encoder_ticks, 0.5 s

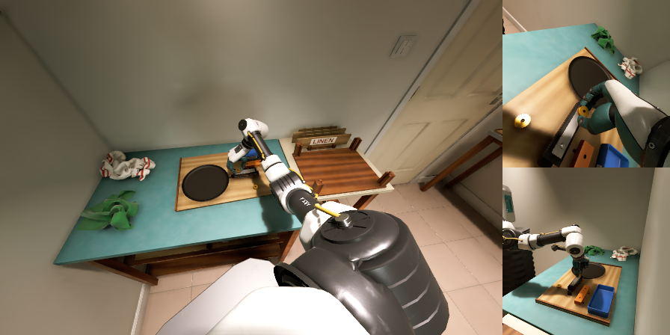R joints 38 26 64 58 -97 -77, 530 -346 877, 0 0 -100, 30 95 0, 17, tips 15 31 124, 24 63 125, 6 62 124, -10 43 56, -22 42 51. Torso joints 391. Base. Head -38 47. Camera 62 -55 1493, 53 -42 -74, -62 -79 1
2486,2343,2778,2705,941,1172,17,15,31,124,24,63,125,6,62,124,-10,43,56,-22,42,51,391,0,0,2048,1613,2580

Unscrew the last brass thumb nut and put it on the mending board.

2484,2344,2787,2707,939,1181,2,17,45,119,23,58,123,6,59,123,-10,44,55,-21,42,51,391,0,0,2048,1615,2580
